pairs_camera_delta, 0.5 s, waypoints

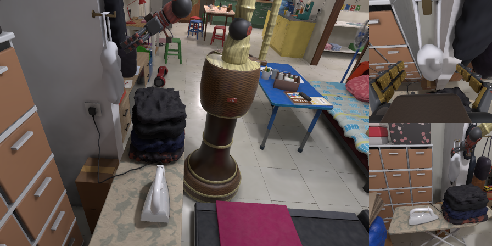R -246 -341 957, -85 42 32, 3 -57 82, 132. Camera 1585, 7 -82 -57

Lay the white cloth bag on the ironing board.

position x=-83 y=+42 z=+28 rotation rx=+0.1 ry=-5.0 rz=+7.0 grip=-40
